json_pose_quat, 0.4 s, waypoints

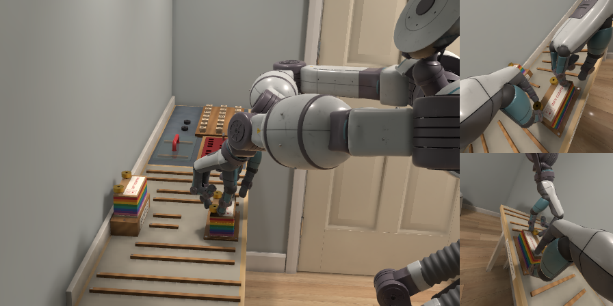R 643 118 68, 13 25 -96, 55 78 28, 16, tips 22 32 153, 23 84 155, 9 54 93. L 695 232 79, 0 -3 -100, -82 57 -2, 11, tips 21 -36 152, 24 -78 154, 8 -56 96. Base. Camera 616 1489 681, 3 -94 -35, -100 -5 4
{"right": {"position": [0.643, 0.118, 0.068], "rotation": [0.024, 0.297, 0.944, 0.140], "gripper": 0.016, "thumb": [0.022, 0.032, 0.153], "index": [0.023, 0.084, 0.155], "middle": [0.009, 0.054, 0.093]}, "left": {"position": [0.695, 0.232, 0.079], "rotation": [0.010, 0.464, -0.886, 0.014], "gripper": 0.011, "thumb": [0.021, -0.036, 0.152], "index": [0.024, -0.078, 0.154], "middle": [0.008, -0.056, 0.096]}, "base": [0.000, 0.000, 0.000]}

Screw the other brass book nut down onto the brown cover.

{"right": {"position": [0.643, 0.118, 0.063], "rotation": [0.022, 0.298, 0.945, 0.133], "gripper": 0.015, "index": [0.023, 0.082, 0.155]}, "left": {"gripper": 0.000, "thumb": [0.018, -0.049, 0.150], "index": [0.027, -0.065, 0.151]}}
